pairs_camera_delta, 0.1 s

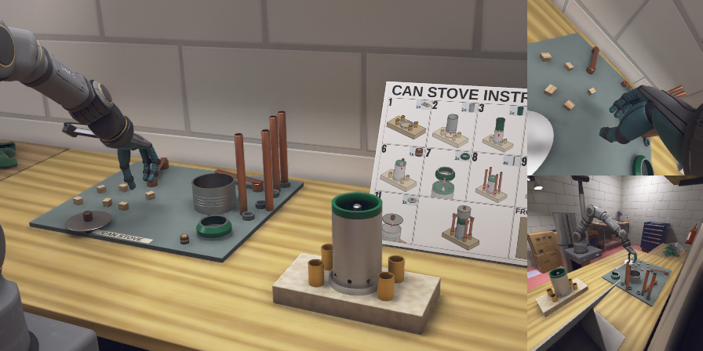R -245 9 1346, 6 93 37, 56 -34 76, 29, tips 13 18 104, 17 60 105, 4 60 105. Base. Camera 573, -5 -93 -36

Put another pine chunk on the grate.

position x=-39 y=+10 z=+39 rotation rx=-0.5 ry=-3.9 rz=-0.9 thumb thumb_x=+0 thumb_y=+0 thumb_z=+0 index index_x=+0 index_y=+0 index_z=+0 middle middle_x=+0 middle_y=+0 middle_z=-1
